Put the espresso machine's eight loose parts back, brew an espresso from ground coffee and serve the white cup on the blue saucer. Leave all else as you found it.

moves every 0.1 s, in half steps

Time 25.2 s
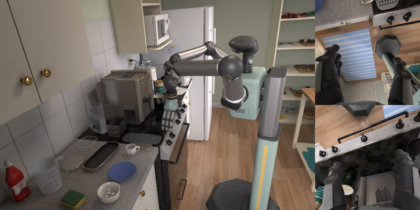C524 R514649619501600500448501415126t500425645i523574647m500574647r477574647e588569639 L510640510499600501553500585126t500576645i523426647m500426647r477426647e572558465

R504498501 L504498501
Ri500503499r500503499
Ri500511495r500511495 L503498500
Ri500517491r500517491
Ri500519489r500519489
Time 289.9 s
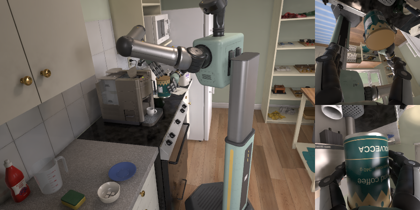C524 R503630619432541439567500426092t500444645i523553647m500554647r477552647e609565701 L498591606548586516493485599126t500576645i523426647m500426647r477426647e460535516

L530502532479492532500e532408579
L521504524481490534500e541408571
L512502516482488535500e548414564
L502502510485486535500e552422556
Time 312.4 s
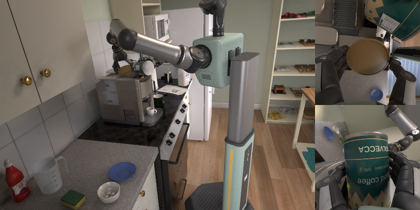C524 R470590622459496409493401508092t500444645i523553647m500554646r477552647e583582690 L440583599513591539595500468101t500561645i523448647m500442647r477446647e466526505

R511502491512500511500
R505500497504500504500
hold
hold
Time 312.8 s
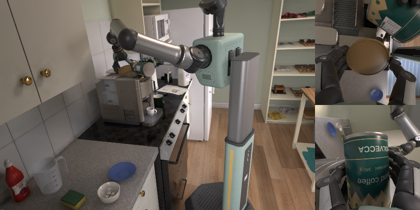C524 R471591621459499409498400502092t500444645i523553647m500554646r477552647e584580691 L440583599513591539595500468101t500561645i523448647m500442647r477446647e466526505

hold
Lm500525501r500517500
hold
hold
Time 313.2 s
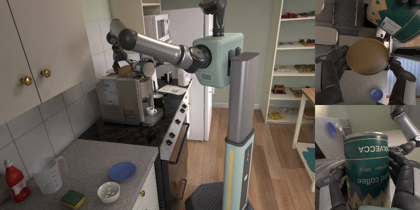C524 R471591621459499409498400502092t500444645i523553647m500554646r477552647e584580691 L440583599513591539595500468101t500561645i523447647m500442647r477445647e466526505

hold
hold
hold
hold
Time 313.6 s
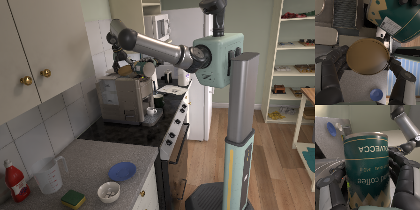C524 R471591621459499409498400502092t500444645i523553647m500554646r477552647e584580691 L440583599513591539595500468101t500560645i523447647m500442647r477445647e466526505

R502496504493500493500
R499494510485500487500
R496492510482500487500
R496490510482500487500
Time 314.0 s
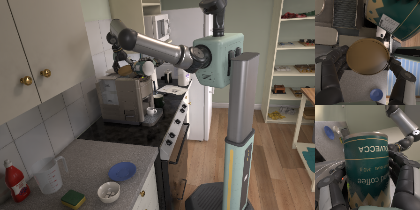C524 R470590623459494409490401511092t500444645i523553647m500554646r477552647e583583690 L440583599513591539595500468101t500560645i523447647m500442647r477445647e466526505

R495490509484500485500
R498490509485502487500
R500492506490502494500
R503496503496500499500
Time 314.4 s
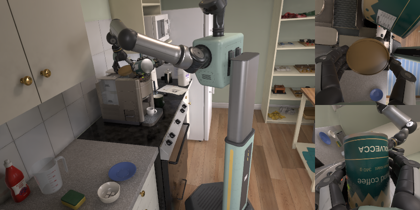C524 R468589624458489410482404521092t500444645i523553647m500554646r477552647e583587689 L440583599513591539595500468101t500560645i523447647m500442647r477445647e466526505

hold
R505498497501500501500
R509502492510500509500e498480506
R515506489519500517500
